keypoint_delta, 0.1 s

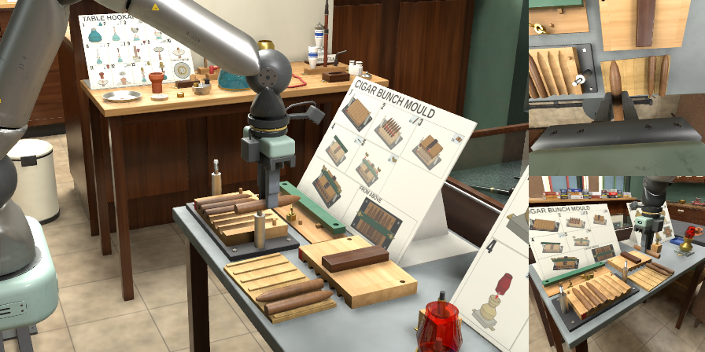R 8 466 1123, 0 100 0, 43 0 -90, 17. Camera 612, 0 35 94, 100 0 0

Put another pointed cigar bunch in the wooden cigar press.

R483499552503500495497500505
